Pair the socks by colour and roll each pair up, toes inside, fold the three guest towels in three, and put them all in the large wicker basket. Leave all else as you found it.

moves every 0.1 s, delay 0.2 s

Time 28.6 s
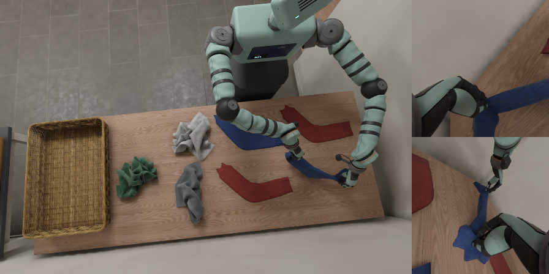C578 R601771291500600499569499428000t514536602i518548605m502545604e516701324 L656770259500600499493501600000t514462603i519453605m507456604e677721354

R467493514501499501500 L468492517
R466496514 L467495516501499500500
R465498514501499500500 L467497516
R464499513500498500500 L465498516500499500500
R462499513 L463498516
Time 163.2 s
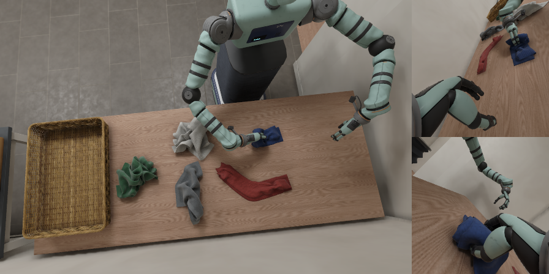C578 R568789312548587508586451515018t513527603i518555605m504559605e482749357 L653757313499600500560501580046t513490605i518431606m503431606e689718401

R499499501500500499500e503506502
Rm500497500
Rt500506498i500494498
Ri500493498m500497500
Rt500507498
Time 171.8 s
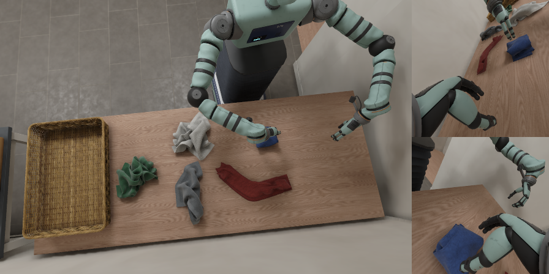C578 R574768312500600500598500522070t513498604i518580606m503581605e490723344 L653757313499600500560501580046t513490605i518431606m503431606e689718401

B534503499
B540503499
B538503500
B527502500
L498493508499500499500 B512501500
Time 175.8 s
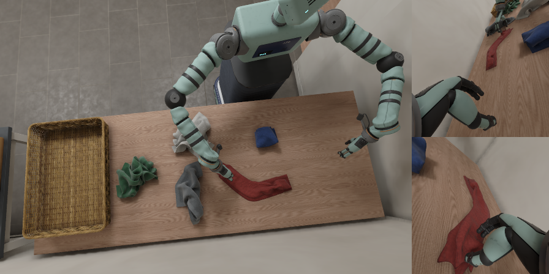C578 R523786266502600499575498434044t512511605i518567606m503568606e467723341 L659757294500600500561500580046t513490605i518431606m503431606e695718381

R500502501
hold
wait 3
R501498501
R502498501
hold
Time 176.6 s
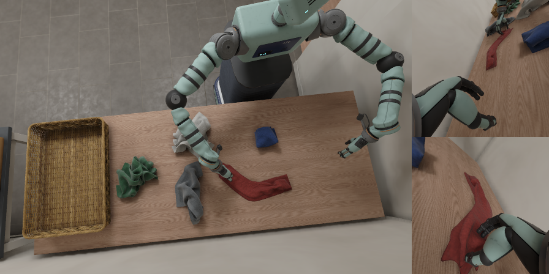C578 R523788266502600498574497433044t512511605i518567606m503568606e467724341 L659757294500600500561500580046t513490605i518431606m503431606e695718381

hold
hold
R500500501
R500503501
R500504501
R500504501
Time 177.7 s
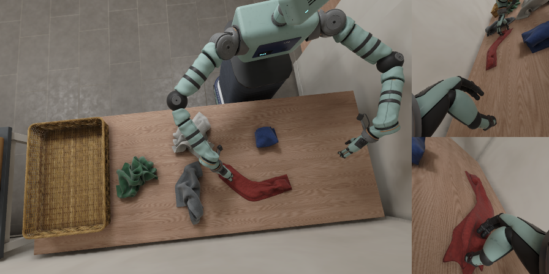C578 R524791266502600498574497433044t512511605i518567606m503568606e468726341 L659757294500600500561500580046t513490605i518431606m503431606e695718381

hold
R500501501t500504500i500497500m500498500
Rt501512498i500492499m500496499
R500501501t501520496i499488498m500493498
Rt501519496i499488498m500493499
R500501501i500491498m500494499
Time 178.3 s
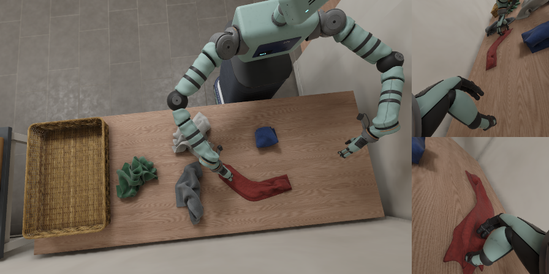C578 R524791266502600498574498433035t513516604i518563605m503565605e468726341 L659757294500600500561500580046t513490605i518431606m503431606e695718381

Rt500503500i500496500m500496500
R500501502t500498501i500499500
Rt500495502i500501501m500499501
Rm500499501
R500502501t500495502
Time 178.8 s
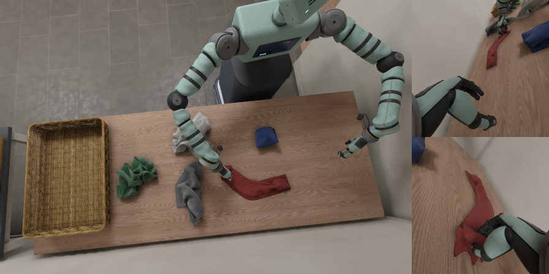C578 R524792266502600498574497433014t513529602i517554604m503558604e468727341 L659757294500600500561500580046t513490605i518431606m503431606e695718381

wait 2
Rt500496501i500502501
Rt499494501i500504501m500502501
Rt499492501i500506501m500503501
Rt499491501i500507501m500504501
Rt500491501i500507501m500504501
Rt500491501i501507501m500504501
Rt500492501
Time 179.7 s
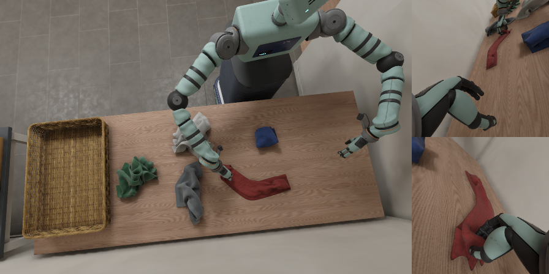C578 R524791266502600498574497433023t513522604i517558605m503559605e469727341 L659757294500600500561500580046t513490605i518431606m503431606e695718381

Rt500493501i501505500m500503500
Rt500502500i500499500m500499500
R499502502t501509499i500494499m500497499
Rt501516497i499489498m500494499
R500503501t502520495i499487497m500493499
R500502501t502516495i499489497m500494499
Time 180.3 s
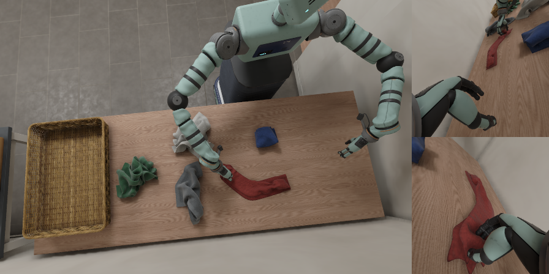C578 R524791266502600498574497433025t513522604i518559605m503560605e468726341 L659757294500600500561500580046t513490605i518431606m503431606e695718381

Rt501509497m500496499
Rt501507498i500494499m500496500
Rt500505499m500497500
R500502501t500503499i500495499
Rt500501500i500497500m500498500
R499502502
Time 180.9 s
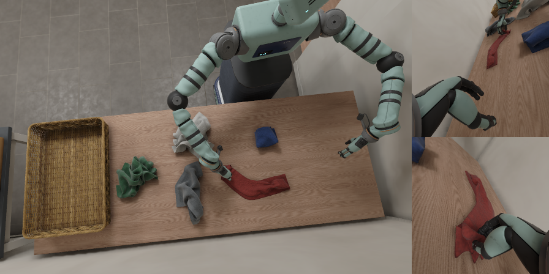C578 R524792266502600498574497433005t514534602i517550604m503553604e469727341 L659757294500600500561500580046t513490605i518431606m503431606e695718381

Rt500501500i500498500
Rt500507498i500494498m500497499
Rt501512496i500491497m500495499
hold
Rt501512495i500490497m501495499
hold
Rt501512495m500495498
Ri499490496
R500502502m500495498
Rt501513495i499489496
hold
hold
Rm500494499
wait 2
R499500502t501514494
R499498502i499488496
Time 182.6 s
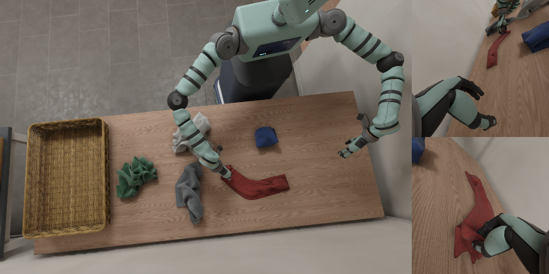C578 R524792266502600498574497433002t514535603i518549604m503550605e469727341 L659757294500600500561500580046t513490605i518431606m503431606e695718381

R500495502501500501500
R500492502
R500491502501500502500m501494497
R500491503502500502500t501515493i500488495
R500491504503501502500
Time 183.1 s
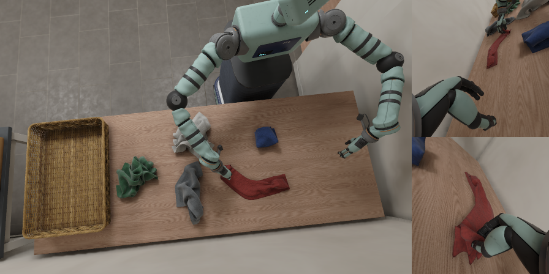C578 R524789266500600499574499433002t514534603i517549605m503549605e468725341 L659757294500600500561500580046t513490605i518431606m503431606e695718381

R501492505503501504500
R501493506504500505500
R501493506505501505500
R501494506505501504500
R501495505503501504500t501516494
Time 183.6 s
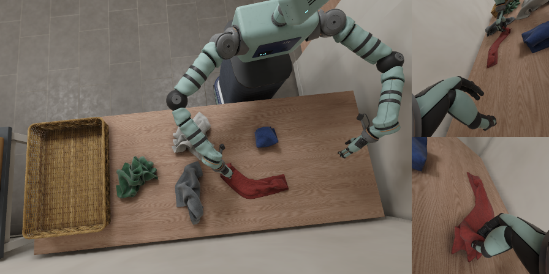C578 R524786269493600506573510432002t514534603i517548605m504549604e469721339 L659757294500600500561500580046t513490605i518431606m503431606e695718381

hold
R500498502501500500500
Rt501516493i500488495m500494498
Ri500487495
hold
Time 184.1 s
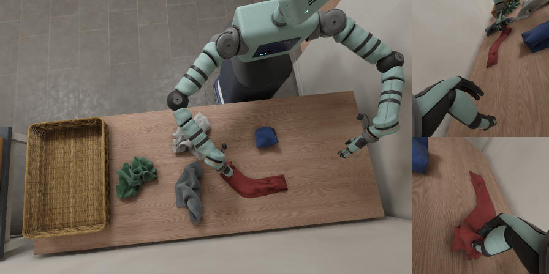C578 R524785270490599510572514432002t514534603i517548605m504549605e470720338 L659757294500600500561500580046t513490605i518431606m503431606e695718381

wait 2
Rt501517493
hold
R501497503499500500500m500493497
R504496505498501498500
R506494508496503497500
R508493510495504495500
R509494512494504494500
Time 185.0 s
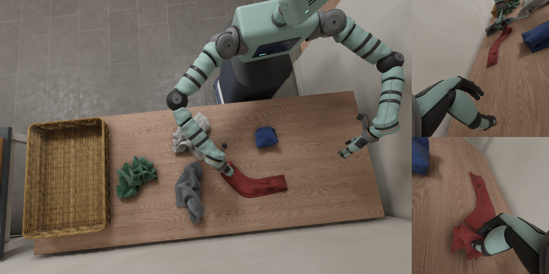C578 R525784271492599508571511431001t514534604i518548605m503548605e468719340 L659757294500600500561500580046t513490605i518431606m503431606e695718381

R509495512493504494500
R508496512492504493500
R507498513492504492500
R506500513491504492500
R506502513490504492500
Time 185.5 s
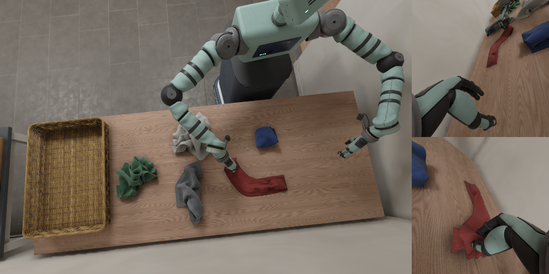C578 R530782276504600495566494425001t514534604i519548605m503549605e462718346 L659757294500600500561500580046t513490605i518431606m503431606e695718381

R506503512489504491500
R505504512489503491500
R503505512490502492500
R500505510491502494500
R498504509492501494500
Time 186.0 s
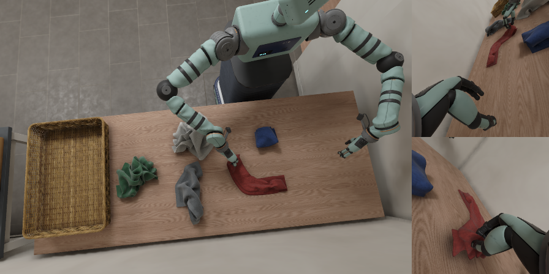C578 R533784282519595476558469424001t514535604i519548605m503549605e456729355 L659757294500600500561500580046t513490605i518431606m503431606e695718381

R496504509492501495500
R495505509493501495500
R495505508493500495500
R494504508494500496500
R494503508495501497500
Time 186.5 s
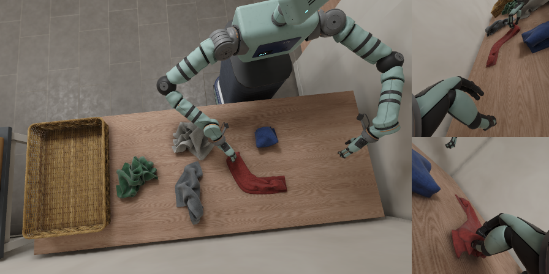C578 R532787287528588462552453429001t514535604i519548605m503549605e453742367 L659757294500600500561500580046t513490605i518431606m503431606e695718381

R495503508496501497500
R496503508496500497500
R496502507496500498500
R495502507497500499500
R496502507498500499500
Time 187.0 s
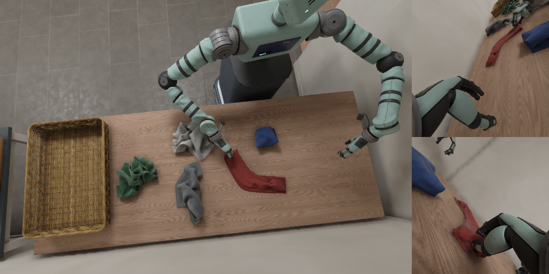C578 R529789290533583455549444433001t514535603i519548605m503549605e453750377 L659757294500600500561500580046t513490605i518431606m503431606e695718381

R497501505
R498499503499500499500
R499499502
hold
hold
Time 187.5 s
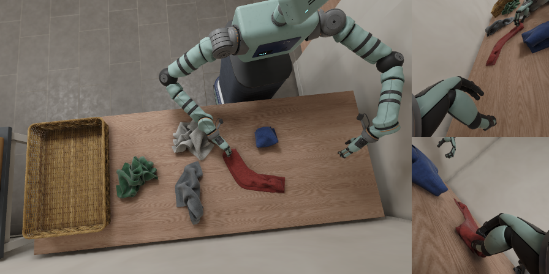C578 R527790292534581452548441435001t514535603i519548605m503549605e453752381 L659757294500600500561500580046t513490605i518431606m503431606e695718381

hold
R501497500503500502500
R502496500505501504500
R502495500508502506500
R502494500511502507500e496466471
R502494500512502508500e498463469
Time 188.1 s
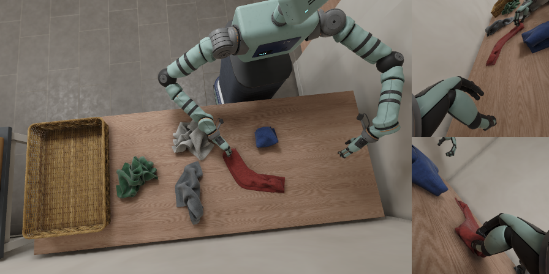C578 R528790292531585456549447431001t514535604i519548605m503549605e451746376 L659757294500600500561500580046t513490605i518431606m503431606e695718381

R502494500512502508500
R502494500512502508500
R502494499512502508500i498487495
R502494499513501508500
R502494499513501508500
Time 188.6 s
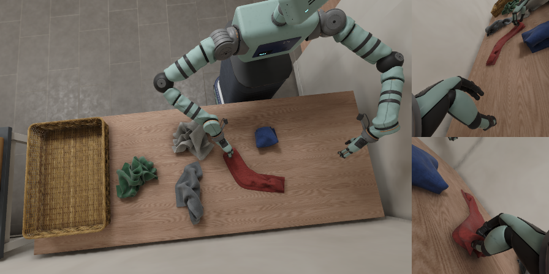C578 R528788292515596476552471420001t514535604i519548605m503549605e452729361 L659757294500600500561500580046t513490605i518431606m503431606e695718381

R502495499512501508500
R502495499512501508500i500487494
R503495499513501507500
R503495499513500507500
R503495498512500508500t501518492
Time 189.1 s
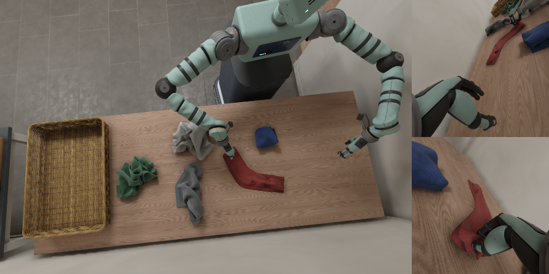C578 R529786291500600499552499415001t514534604i518547605m503548605e458722351 L659757294500600500561500580046t513490605i518431606m503431606e695718381

R502496498512501508500i498488495
R503497498513501507500
R503497498513501507500
R502497498512501508500
R502498498512500507500
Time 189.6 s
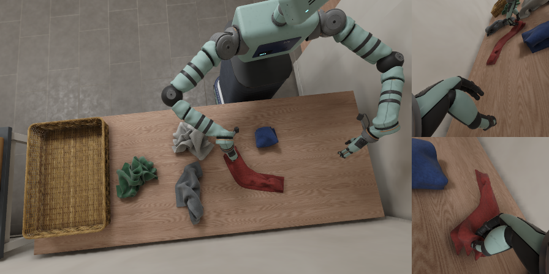C578 R530785291486596523550527418001t514534604i519547605m503548605e466721342 L659757294500600500561500580046t513490605i518431606m503431606e695718381

R503499498512500507500
R503499498512501508500
R502500498512501508500
R502501498512500507500
R502501498512500507500
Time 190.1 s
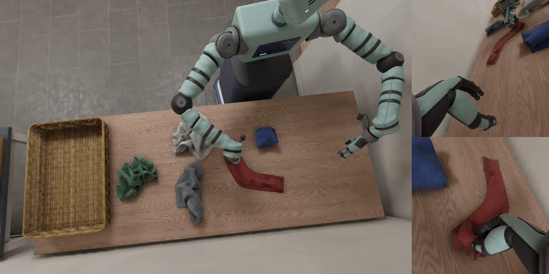C578 R531784290473585545543553427001t514534604i519547605m503548605e478721333 L659757294500600500561500580046t513490605i518431606m503431606e695718381

R502501498512501507500
R503502497512501507500
R503502497512500508500
R502503497512500508500
R502503497512500507500
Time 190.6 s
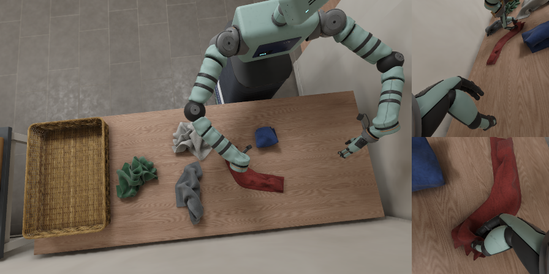C578 R532786288463567564534574442001t514534604i519547605m503548605e493722326 L659757294500600500561500580046t513490605i518431606m503431606e695718381

R502502498509500505500
R501501500506500504500
R500500501503500502500
hold
hold
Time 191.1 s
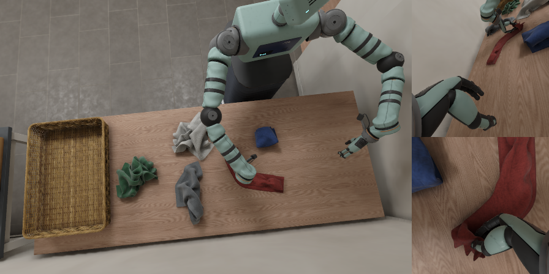C578 R533787287457550575525587456001t514534604i519546605m503547605e506725323 L659757294500600500561500580046t513490605i518431606m503431606e695718382

hold
hold
hold
R498499502
hold
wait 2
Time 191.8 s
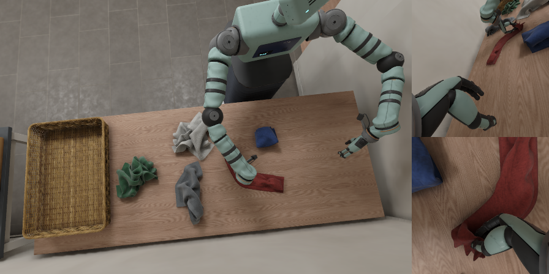C578 R533787287457550575525586456001t514534604i519546605m503547605e506725323 L659757294500600500561500580046t513490605i518431606m503431606e695718382

R500498501t501516493i498489496
Rt500508497i498495498m500498499
Rt499498500i499502500m500502500
R499497502499500500500t499495501i500503501m500503501
R499496501498500499500t499492500i500506500m500506500
R500496501497500498500t499494500i500504500m500504500
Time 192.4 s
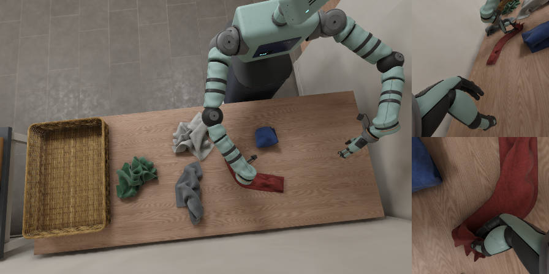C578 R533787287457550575525586456004t513532604i518548605m503549605e505725323 L659757294500600500561500580046t513490605i518431606m503431606e695718381

R500496501497500498500t500494500i500505500m500505500
R500495500496500498500t500498500i500502500m500502500
R503493496493500496500t500497500i500503500m500502500
R505490493491500495500m500502500
R504489494490500494500i500502500
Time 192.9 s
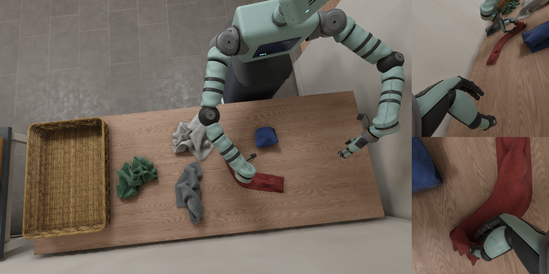C578 R533786286459557571528582450017t513525604i518554605m503555605e501723324 L659757294500600500561500580046t513490605i518431606m503431606e695718382

R502489496489500493500t500497500i500503500m500502500
R500489500488500493500m500502500
R498488503488500493500t500497500i500503500m500502500
R497487504488500493500m500502500
R497488505488500493500t500497500i500502500m500503500
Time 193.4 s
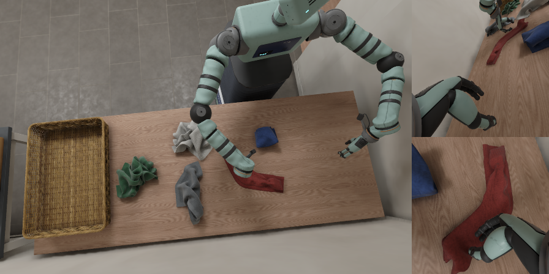C578 R535781283467575557537566435023t512521604i518558605m503557605e489719327 L659757294500600500561500580046t513490605i518431606m503431606e695718381

R497489506487500492500i500502500
R497490507487500492500t500497500i500502500m500503500
R496492507488500493500i500502500
R496495507488500493500t501498500i500502500m500502500
R496497508488500492500
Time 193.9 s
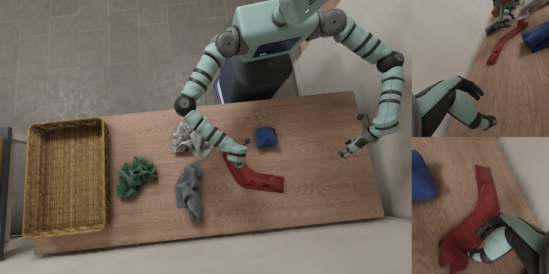C578 R534776285478591536545542421030t512518604i518561605m503561605e474717335 L659757294500600500561500580046t513490605i518431606m503431606e695718381

R495498509488500492500t500498500i500502500
R494498510487500493500
R494498511487500493500m500501500
R493499513488500493500t500499500
R492500514488501493500i500501500m500501500
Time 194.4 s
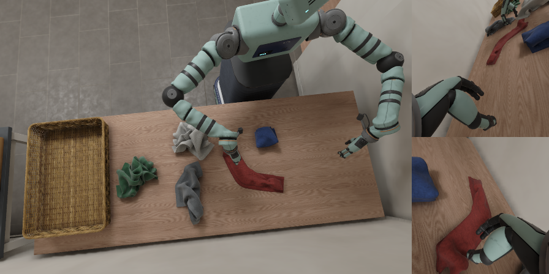C578 R532775289492599513549515414034t513516604i518563605m503563605e462716346 L659757294500600500561500580046t513490605i518431606m503431606e695718381

R492500515488500493500
R492500515488500493500
R493499513490500494500
R495499510493500496500
R497500505497500498500
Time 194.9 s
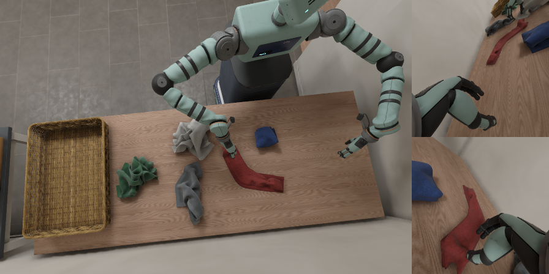C578 R528776295505599490549488414036t513515604i518564605m503564605e452714358 L659757294500600500561500580046t513490605i518431606m503431606e695718381

hold
hold
R500498501
hold
hold
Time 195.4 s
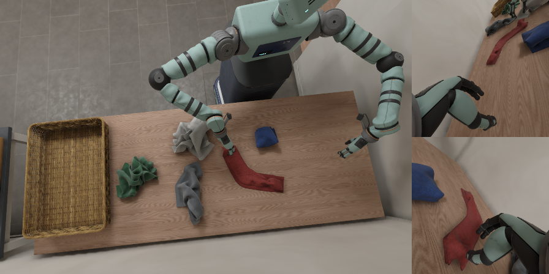C578 R527776297508599486549484414036t513515604i518564605m503564605e451714360 L659757294500600500561500580046t513490605i518431606m503431606e695718381

R498501503496498498500t500501500i500499500m500499500
R496505505493495496500t500503500i500497500m500497500
R494508507491493494500i500498500m500499500
R492511508489492493500t501507499i500495499m500498499
R493512508490493493500t500499500i500499500m501500500
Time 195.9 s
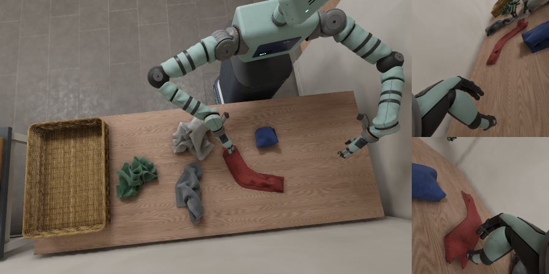C578 R526778298515596478553473420032t513517604i518562605m503562605e449715365 L659757294500600500561500580046t513490605i518431606m503431606e695718381

R495512507491494493500t500504500i500497500m500498500
R497511504492496494500t500499501i500499501
R498511502494498495500t500502500i500499500m500499500e500528513
R500511501495500496500t500508499i500494499m500497500e502526510
R501511501496501497500t499500500i500499500m500499500e503525509
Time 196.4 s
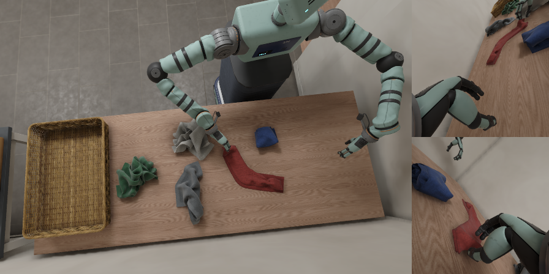C578 R524785300529589465556455431027t513520605i518559606m503560605e445728375 L659757294500600500561500580046t513490605i518431606m503431606e695718381

R501508500497500498500t500498500i500501500e503519506
R501504499t500496500e503512501
R503501497t500498500i500501500e503507497
R505500495e504504492
R506499494t500505500i500497500m500499500e504502490
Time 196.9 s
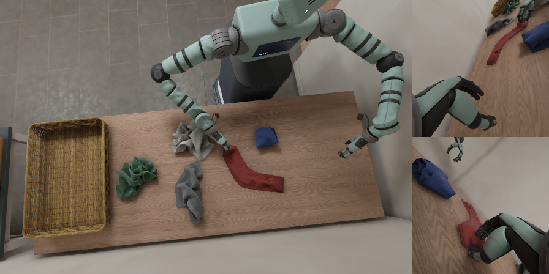C578 R524789299532587461555450433026t513520604i518559605m503559605e447737378 L659757294500600500561500580046t513490605i518431606m503431606e695719381

R506498494t500501500i500499500e504501490
R504498496t500504500i500497500e503501493
R502499498t500499500i500499500m500498500e502501495
Rt500502500i500498500m500499500e501501497
Rt500501500m500499500
